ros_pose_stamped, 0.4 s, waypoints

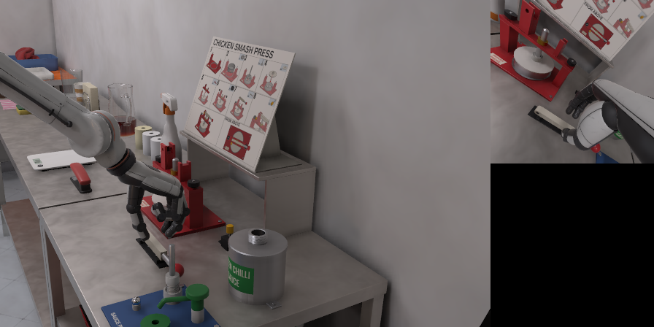R 558 -52 68, 0 0 -100, 100 1 0, 34, tips 21 39 177, 34 94 178, 9 94 178, -14 58 94, -30 56 85. Base. Camera 186 -1100 615, 47 82 -33, 87 -49 2
pose: {position: {x: 0.5581, y: -0.0524, z: 0.0679}, orientation: {x: -0.702, y: -0.712, z: 0.000, w: 0.000}}
gripper: {position: 0.0340}
thumb: {thumb_x: 0.0211, thumb_y: 0.0389, thumb_z: 0.1770}
index: {index_x: 0.0338, index_y: 0.0940, index_z: 0.1783}
middle: {middle_x: 0.0091, middle_y: 0.0943, middle_z: 0.1780}
ring: {ring_x: -0.0139, ring_y: 0.0575, ring_z: 0.0941}
little: {little_x: -0.0300, little_y: 0.0556, little_z: 0.0847}
base: {forward: 0.0000, left: 0.0000, turn_left: 0.000}

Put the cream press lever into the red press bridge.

pose: {position: {x: 0.5560, y: -0.0514, z: 0.0381}, orientation: {x: -0.699, y: -0.715, z: 0.000, w: 0.000}}
thumb: {thumb_x: 0.0209, thumb_y: 0.0387, thumb_z: 0.1770}
middle: {middle_x: 0.0091, middle_y: 0.0942, middle_z: 0.1782}
ring: {ring_x: -0.0140, ring_y: 0.0578, ring_z: 0.0940}
little: {little_x: -0.0296, little_y: 0.0556, little_z: 0.0848}
base: {forward: -0.0001, left: 0.0000, turn_left: 0.000}
